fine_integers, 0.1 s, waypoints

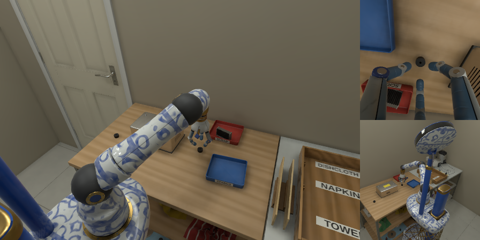R 600 -112 66, 1 0 -100, 31 95 0, 42, tips 0 -29 146, 25 15 146, -25 14 146. Base. Camera -167 -409 828, 71 37 -60, 43 -90 -5
59961,-11163,6640,4842,30960,31,4177,0,-2898,14615,2507,1454,14618,-2483,1441,14637,0,0,0

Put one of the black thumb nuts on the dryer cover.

59874,-11149,4271,4849,30969,36,3648,0,-2699,14615,2255,1302,14567,-2280,1290,14586,-18,6,9
